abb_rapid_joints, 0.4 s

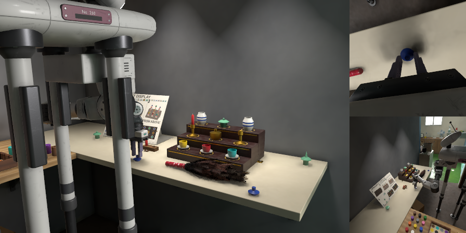R joints -102 82 99 134 102 89 145, 518 189 34, -1 0 -100, -3 100 0, 31. Torso joints 645. Base. Camera -444 -776 485, 78 59 -20, 60 -80 -2
MoveAbsJ [-102.2,82.2,99.2,134.4,101.9,89.3,145.1], vmax, fine, tool0;
g_MoveTo 31.0;
Set_torso [645.3];
Set_base [0.0,0.0,0.0];

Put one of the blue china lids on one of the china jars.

MoveAbsJ [-102.3,81.7,99.9,134.3,102.7,89.0,145.2], vmax, fine, tool0;
g_MoveTo 0.0;
Set_base [0.0,-0.1,0.0];
